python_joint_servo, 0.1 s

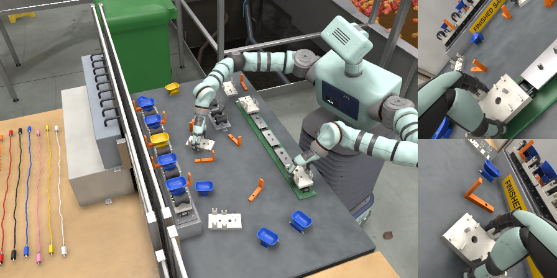R joints 91 65 -65 75 -104 64 158, 695 -246 866, 0 0 -100, 83 56 0, 70, tips 13 -2 105, 18 81 105, 4 80 105. L joints 107 75 -79 126 89 -76 87, 527 138 898, -1 0 -100, -95 31 0, 50, tips 12 -9 105, 17 -71 105, 3 -71 105. Torso joints 122. Base. Camera 1312 670 1904, -43 -59 -68, -80 60 -2
right.servo_j([1.586, 1.139, -1.140, 1.308, -1.810, 1.116, 2.757])
right.gripper.move(0.070)
right.move_thumb(0.013, -0.002, 0.105)
right.move_index(0.018, 0.081, 0.105)
right.move_middle(0.004, 0.080, 0.105)
left.servo_j([1.862, 1.311, -1.379, 2.197, 1.558, -1.323, 1.514])
left.gripper.move(0.050)
left.move_thumb(0.012, -0.009, 0.105)
left.move_index(0.017, -0.071, 0.105)
left.move_middle(0.003, -0.071, 0.105)
torso.move(0.122)
base.move(0.000, 0.000, 0.000)

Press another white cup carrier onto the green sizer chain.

right.servo_j([1.587, 1.136, -1.141, 1.303, -1.810, 1.117, 2.754])
left.servo_j([1.844, 1.301, -1.388, 2.198, 1.526, -1.321, 1.524])
left.gripper.move(0.035)
left.move_thumb(0.017, -0.055, 0.087)
left.move_index(0.017, -0.038, 0.096)
left.move_middle(0.004, -0.053, 0.100)
